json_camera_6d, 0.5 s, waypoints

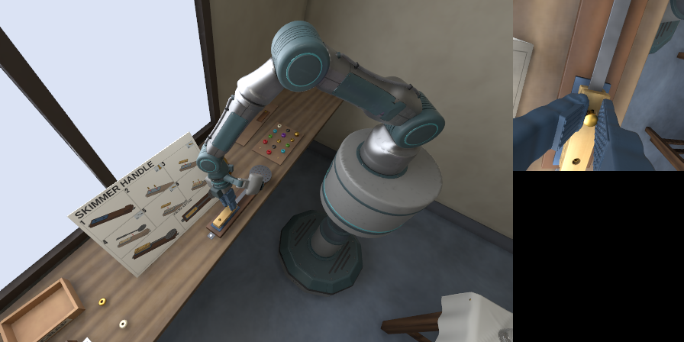R -93 130 896, 18 70 70, 80 30 -51, 12. Base. Camera 863, 5 -59 -81
{"arm": {"position": [-0.093, 0.130, 0.896], "rotation": [0.568, -0.652, 0.502, 0.802, 0.303, -0.514], "gripper": 0.012}, "base": [0.000, 0.000, 0.000]}

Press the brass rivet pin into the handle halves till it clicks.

{"arm": {"position": [-0.093, 0.130, 0.897], "rotation": [0.568, -0.652, 0.502, 0.802, 0.304, -0.514], "gripper": 0.027}, "base": [0.000, 0.000, 0.000]}
